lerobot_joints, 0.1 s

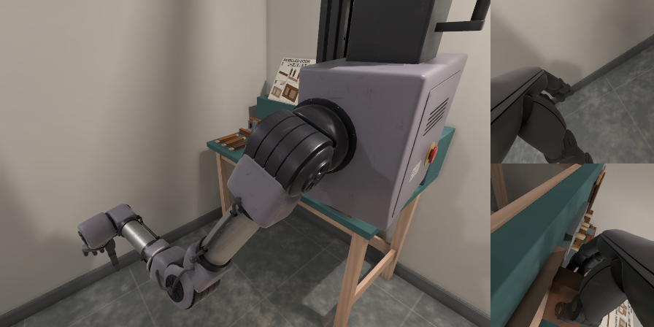R joints 25 1 43 -85 -57 29, 583 -428 42, -15 -93 -33, 99 -16 0, 43, tips 15 18 124, 23 76 126, 5 75 126, -13 76 121, -34 76 109. L joints 21 20 75 22 -60 -6, 592 424 28, 0 0 -100, -100 0 0, 96, tips 15 12 123, 26 -105 124, 5 -106 125, -16 -106 122, -40 -102 103. Torso joints 488. Base. Camera -154 489 669, 65 -60 -47, -70 -72 -4
{"right_j1.pos": 24.7, "right_j2.pos": 0.7, "right_j3.pos": 42.7, "right_j4.pos": -85.4, "right_j5.pos": -57.1, "right_j6.pos": 29.4, "right_grip.pos": 44, "right_thumb_x.pos": 15.1, "right_thumb_y.pos": 17.9, "right_thumb_z.pos": 124.1, "right_index_x.pos": 23.1, "right_index_y.pos": 75.7, "right_index_z.pos": 125.6, "right_middle_x.pos": 5.0, "right_middle_y.pos": 75.4, "right_middle_z.pos": 125.6, "right_ring_x.pos": -13.4, "right_ring_y.pos": 75.7, "right_ring_z.pos": 121.5, "right_little_x.pos": -34.2, "right_little_y.pos": 76.2, "right_little_z.pos": 109.3, "left_j1.pos": 21.1, "left_j2.pos": 19.8, "left_j3.pos": 74.8, "left_j4.pos": 22.2, "left_j5.pos": -59.9, "left_j6.pos": -5.9, "left_grip.pos": 100, "left_thumb_x.pos": 15.0, "left_thumb_y.pos": 12.0, "left_thumb_z.pos": 123.1, "left_index_x.pos": 25.9, "left_index_y.pos": -105.4, "left_index_z.pos": 124.4, "left_middle_x.pos": 5.0, "left_middle_y.pos": -106.2, "left_middle_z.pos": 125.3, "left_ring_x.pos": -16.1, "left_ring_y.pos": -106.3, "left_ring_z.pos": 121.7, "left_little_x.pos": -39.7, "left_little_y.pos": -102.0, "left_little_z.pos": 103.2, "t1.pos": 487.7, "forward.pos": 0.0, "left.pos": 0.0, "turn_left.pos": 0.0}

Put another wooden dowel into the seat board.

{"right_j1.pos": 24.9, "right_j2.pos": -0.9, "right_j3.pos": 43.2, "right_j4.pos": -86.0, "right_j5.pos": -58.2, "right_j6.pos": 28.6, "right_grip.pos": 45, "right_thumb_x.pos": 14.8, "right_thumb_y.pos": 17.2, "right_thumb_z.pos": 124.8, "right_index_x.pos": 23.2, "right_index_y.pos": 76.4, "right_index_z.pos": 125.6, "right_middle_x.pos": 5.0, "right_middle_y.pos": 75.5, "right_middle_z.pos": 125.6, "right_ring_x.pos": -13.2, "right_ring_y.pos": 75.6, "right_ring_z.pos": 121.4, "right_little_x.pos": -33.9, "right_little_y.pos": 76.4, "right_little_z.pos": 109.3, "left_j1.pos": 21.2, "left_j2.pos": 19.9, "left_j3.pos": 74.8, "left_j4.pos": 22.2, "left_j5.pos": -59.9, "left_j6.pos": -5.9, "left_grip.pos": 100, "left_thumb_x.pos": 15.0, "left_thumb_y.pos": 11.9, "left_thumb_z.pos": 123.1, "left_index_x.pos": 25.9, "left_index_y.pos": -105.4, "left_index_z.pos": 124.4, "left_middle_x.pos": 5.0, "left_middle_y.pos": -106.2, "left_middle_z.pos": 125.3, "left_ring_x.pos": -16.1, "left_ring_y.pos": -106.3, "left_ring_z.pos": 121.7, "left_little_x.pos": -39.7, "left_little_y.pos": -102.0, "left_little_z.pos": 103.2, "t1.pos": 487.7, "forward.pos": 0.0, "left.pos": -0.1, "turn_left.pos": 0.0}
